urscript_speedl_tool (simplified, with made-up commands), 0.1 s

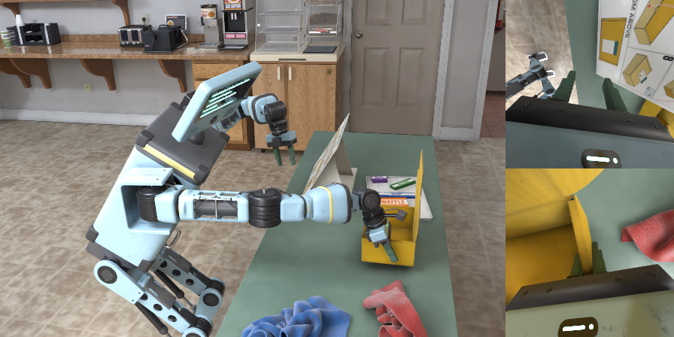R 390 898 1329, 43 89 -13, -27 -1 -96, 9. L 95 792 1853, 18 98 -13, 85 -22 -49, 50. Base. Camera 952, -2 40 92, 100 5 0

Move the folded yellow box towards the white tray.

right: speedl(in_tool([-0.026, 0.010, 0.091, -0.05, 0.01, -0.01]), a=5)
right: rq_move(185)
left: speedl(in_tool([0.000, 0.000, 0.000, 0.00, 0.00, 0.00]), a=5)
left: rq_move(140)
set_base([0.000, 0.000, 0.00])
